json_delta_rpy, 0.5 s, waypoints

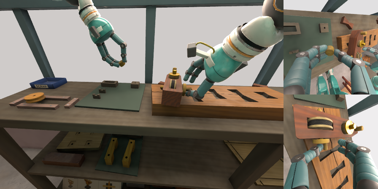R 526 85 95, 43 48 -76, 78 22 58, 37, tips 0 -28 145, 12 26 146, -12 26 146. L 491 350 153, 33 -38 -86, 26 -84 47, 15, tips 0 16 145, 12 -17 146, -12 -16 146. Base. Head 33 28. Camera 184 50 224, 74 48 -47, 54 -84 0

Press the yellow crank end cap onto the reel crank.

{"right": {"position": {"x": 1.9, "y": 0.7, "z": 6.9}, "rotation": {"roll": -0.2, "pitch": 0.6, "yaw": 0.0}, "grip": 0.29, "thumb": {"thumb_x": 0.0, "thumb_y": 0.4, "thumb_z": 0.3}, "index": {"index_x": 0.0, "index_y": -0.4, "index_z": -0.3}, "middle": {"middle_x": 0.0, "middle_y": -0.4, "middle_z": -0.3}}, "left": {"position": {"x": -4.8, "y": -30.8, "z": 3.3}, "rotation": {"roll": -1.7, "pitch": -15.2, "yaw": -13.4}, "grip": 0.00, "thumb": {"thumb_x": 0.0, "thumb_y": -6.5, "thumb_z": -2.6}, "index": {"index_x": 0.0, "index_y": 3.9, "index_z": -1.3}, "middle": {"middle_x": 0.0, "middle_y": 6.0, "middle_z": -2.2}}, "base": {"forward": 0.0, "left": -0.1, "turn_left": 0.0}, "head": {"pan": -0.1, "tilt": 0.0}}
